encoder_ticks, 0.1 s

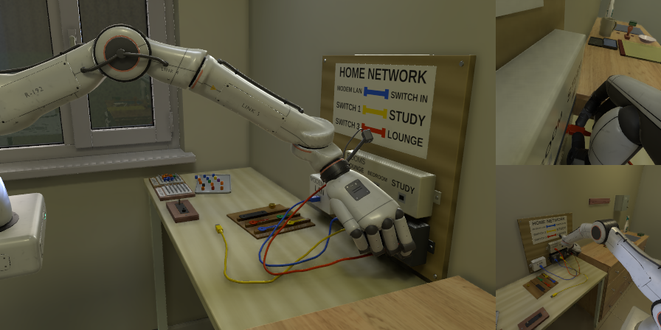R joints 14 59 62 -67 50 114, 849 -321 67, 44 -5 -90, -12 -99 -1, 1, tips 22 50 154, 26 80 157, 9 65 89, -14 61 79, -31 60 71. Torso joints 529. Base. Camera 262 -917 462, 38 89 -26, 92 -40 0
2213,2716,2754,1287,2612,3350,1,22,50,154,26,80,157,9,65,89,-14,61,79,-31,60,71,529,0,0,2048

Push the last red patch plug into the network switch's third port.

2210,2731,2725,1294,2620,3332,0,26,66,147,29,64,148,9,64,89,-14,62,78,-32,60,71,529,0,0,2048
